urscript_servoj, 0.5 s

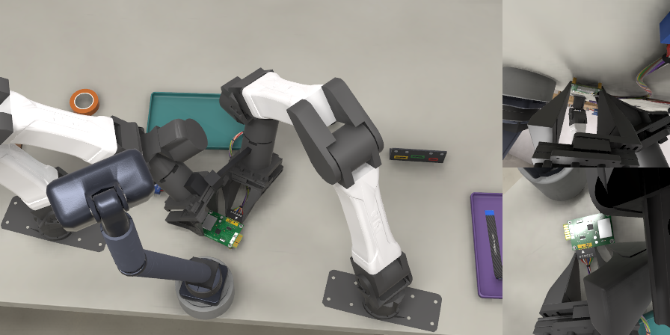R joints 51 27 105 64 66 61, 154 -15 21, -48 5 -88, 22 97 -6, 31. L joints 64 -18 152 10 63 -30, 125 36 16, -18 -67 -72, 97 -22 -3, 49. Camera -443 -225 1396, 44 13 -89, 25 -97 -2
servoj([0.8976, 0.4701, 1.8370, 1.1178, 1.1524, 1.0690]) # right
rq_move(149) # right
servoj([1.1093, -0.3080, 2.6493, 0.1712, 1.0916, -0.5155]) # left
rq_move(89) # left

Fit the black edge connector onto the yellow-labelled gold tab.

servoj([0.8928, 0.4701, 1.8340, 1.1228, 1.1520, 1.0648]) # right
rq_move(98) # right
servoj([1.1098, -0.3081, 2.6499, 0.1702, 1.0910, -0.5155]) # left
rq_move(38) # left
